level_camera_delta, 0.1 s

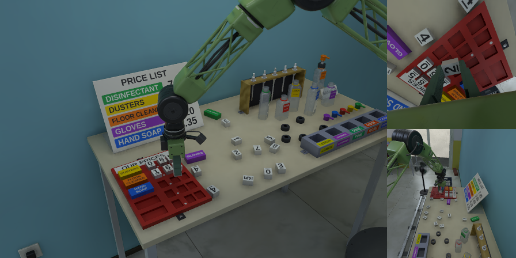R -64 659 816, 1 100 0, 12 0 -99, 32. Base. Camera 1540, -1 52 85, 100 2 0

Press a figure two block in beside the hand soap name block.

R467507493499466501468
